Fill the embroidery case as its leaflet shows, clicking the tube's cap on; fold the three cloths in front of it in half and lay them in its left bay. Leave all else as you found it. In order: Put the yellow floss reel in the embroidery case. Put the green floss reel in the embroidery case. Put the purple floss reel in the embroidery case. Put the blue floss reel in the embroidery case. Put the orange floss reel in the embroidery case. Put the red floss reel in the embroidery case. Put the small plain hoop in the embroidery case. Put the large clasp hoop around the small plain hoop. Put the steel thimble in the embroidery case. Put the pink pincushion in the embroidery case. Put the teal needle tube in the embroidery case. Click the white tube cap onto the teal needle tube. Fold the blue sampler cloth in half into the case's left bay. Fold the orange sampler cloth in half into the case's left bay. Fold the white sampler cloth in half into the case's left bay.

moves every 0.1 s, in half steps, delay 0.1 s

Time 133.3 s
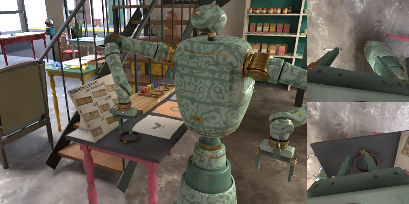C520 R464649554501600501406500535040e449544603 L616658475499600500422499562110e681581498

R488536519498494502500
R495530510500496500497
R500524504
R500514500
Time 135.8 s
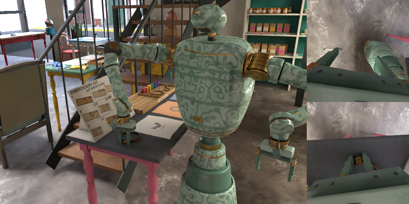C520 R461667558500600500404500529021e449552595 L616657475499600500422500562110e681581498

R500498500500498500493
hold
R500500500500500500494
hold
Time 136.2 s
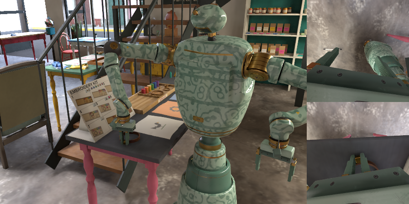C520 R461667558500600500404500529015e449552595 L616657475499600500422500562110e681581498

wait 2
R500488502
R500476502e496490520
R502464500e495488532
R502456502e497480532
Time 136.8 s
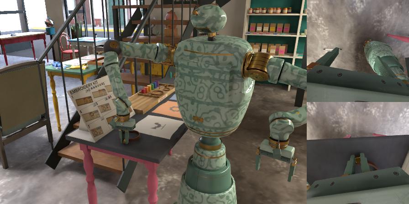C520 R461664558500600500404500529015e448550596 L616658475499600500422500562110e681581498

R500452502
R502452504
R509456511
R514460521
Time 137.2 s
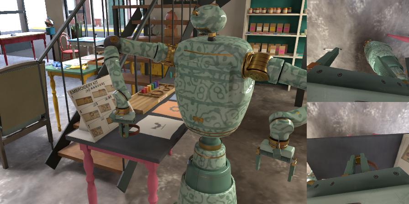C520 R462655558500600500404500529015e448545602 L616657475499600500422500562110e681581498

R520466528
R522472530
R520480528
R514486521
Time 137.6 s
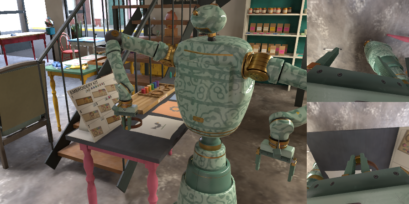C520 R465648563500600500404500529015e449539608 L616657475499600500422499562110e681581498

R509492513
R504494506
hold
hold
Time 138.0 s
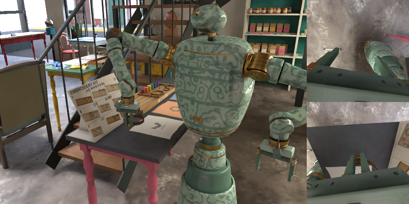C520 R468646566500600500404500529015e450537611 L616657475499600500422500562110e681581498

hold
B497499497
B488495489
B475490478
R502498506498500502500 B463486468
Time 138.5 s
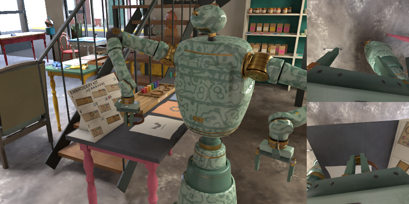C520 R468646568500600501405500530015e451537615 L615658476499600500423499563110e681581499

B455483460
B450481456
B450481455
B453482458
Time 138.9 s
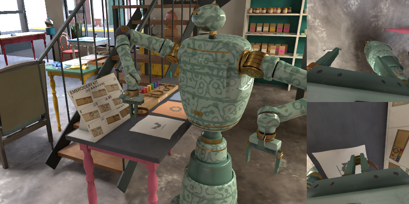C520 R473645599500600500408500540015e460537646 L609657491499600500430500571110e676581506

B461485465
R500500498 B471489474
B484494485
hold
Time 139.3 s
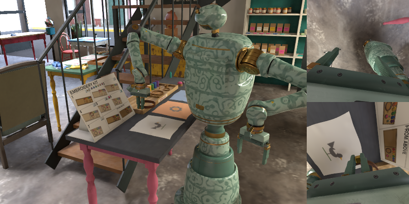C520 R480645628499600499413500550015e473537675 L604657506499600500438500578110e673581513

hold
hold
hold
hold
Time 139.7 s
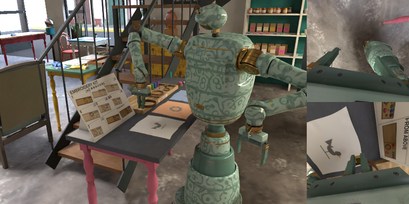C520 R481646629500600500414500550015e474537677 L604658506500600500439499579110e673581514

hold
hold
R503500512500508500500
R506498527500516500500
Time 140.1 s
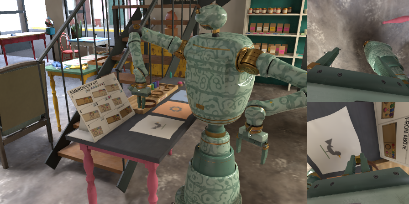C520 R481646629500600500414500550015e474537677 L604658506499600500439500579110e673581514

R509498539500524500500
R510498545500530500500
R510498551500534500500
R512498551502534500500
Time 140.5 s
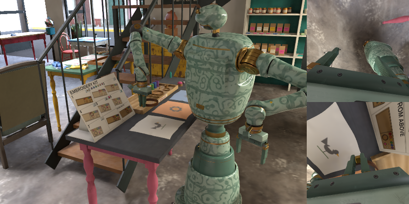C520 R483645636500600499423500564015e476537685 L604657506499600500439499579110e673581514

R512498551502534500500
R510500551502534500500
R510498553500534500500
R512498553500534500500
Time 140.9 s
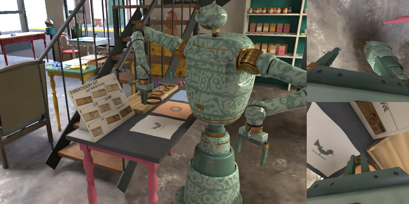C520 R485645647500600500441500581015e480538696 L604658506499600500439499579110e673581514

R512498551502534500500
R512500551502534500500
R512498551502534500500
R512498551500534500500
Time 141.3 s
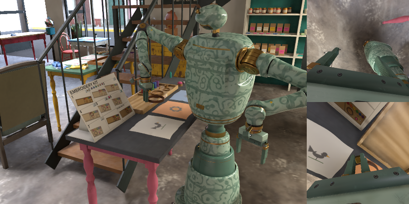C520 R487645658500600500463500593015e486538708 L604657506499600500439499579110e673581514

R512498551500536500500
R512498551502536500500
R512498553502534500500
R512498553502532500500
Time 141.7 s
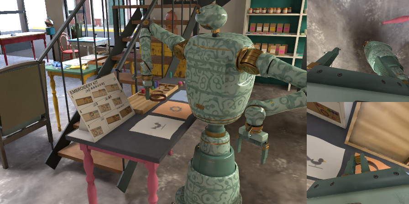C520 R490645668500600500488500599015e493532712 L604657506499600500439499579110e673581514

R512498553500534500500
R512498551500534500500
R512500551500534500500
R512500553502534500500
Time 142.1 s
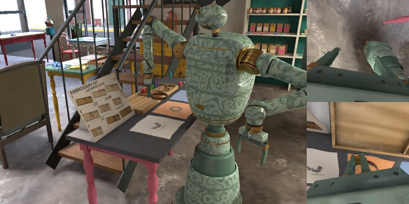C520 R492645679500600500512500599015e499527714 L604657506499600500439499579110e673581514

R512498553502534500500
R512498553500532500500
R514498551500534500500
R512498553500534500500
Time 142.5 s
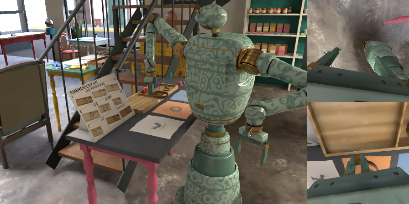C520 R494645690500600500536500593015e504523716 L604657506499600500439499579110e673581514

R512500553500534500500
R512500553500534500500
R514500553502534500500
R512498553502534500500
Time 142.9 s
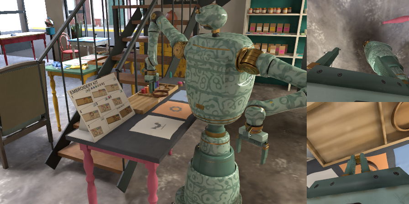C520 R497645701500600500558501581015e509520717 L604657506499600500439499579110e673581514

R512498553500532500500
R512498553500532498500
R512500553500534498500
R512500553500534500500
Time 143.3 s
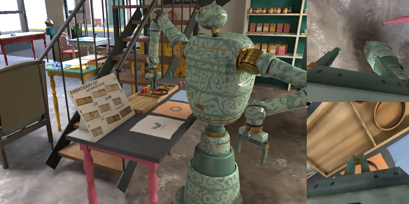C520 R499645712500600500576500565015e509518715 L604657506499600500439499579110e673581514

R512500555500534502500
R512498555500532500500
R510500555500532500500
R510500553500534500500
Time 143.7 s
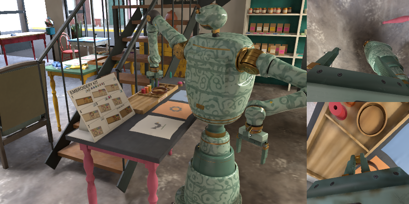C520 R502645724500600500590500544015e499519708 L604657506499600500439500579110e673581514

R512500553500534500500
R514498555500534500500
R512498555500534500500
R512500555500534500500
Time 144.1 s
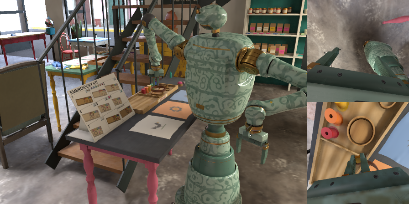C520 R504645733500600500597500523015e493524706 L604657506499600500439499579110e673581514

R512500553502534500500
R512500553502534500500
R512500555500532500500
R512500555500532502500
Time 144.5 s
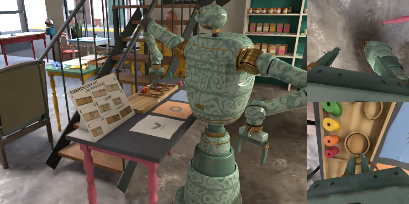C520 R507645746500600500600500495015e491530708 L604657506499600500439499579110e673581514

R512500555500534502500
R512500553500534500500
R510504549502532500500
R509512541502530500500
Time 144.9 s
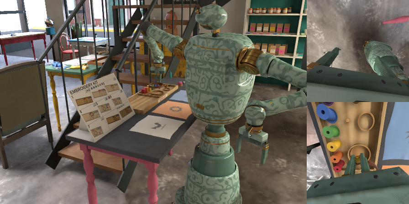C520 R509645758500600500596500471015e490537712 L604657506499600500439499579110e673581514

R506526529500518500500
R505538516500506500500
R501532508
R500516502
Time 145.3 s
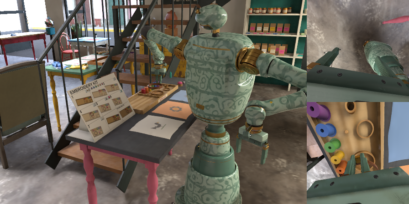C520 R510651764500600500591500458015e491544716 L604657506499600500439499579110e673581514

hold
R500500498
hold
R500500500
